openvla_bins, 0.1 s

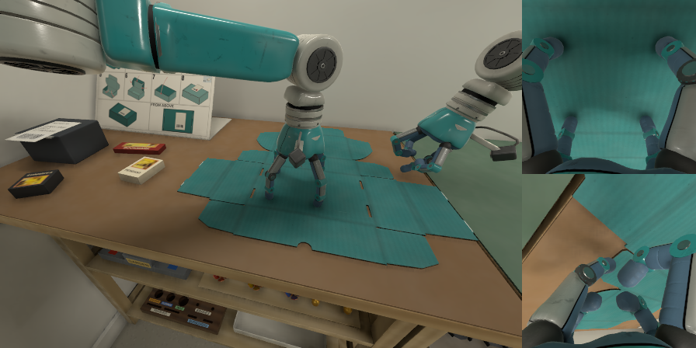R 312 -15 434, -35 72 60, -91 -41 -3, 6, tips 0 0 123, 19 0 91, 0 20 91, -19 0 91. L 69 19 406, 0 83 56, -85 30 -43, 112, tips 0 62 123, 61 0 123, 0 -64 123, -62 0 123. Base. Head 13 34. Camera 258, 0 -83 -56

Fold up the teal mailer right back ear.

128 130 129 128 128 128 11 128 128 128 128 128 128 128 128 128 128 128 128 128 128 128 128 128 128 225 128 128 128 128 128 128 128 130 128 128 128 128 128 128 128 128 128
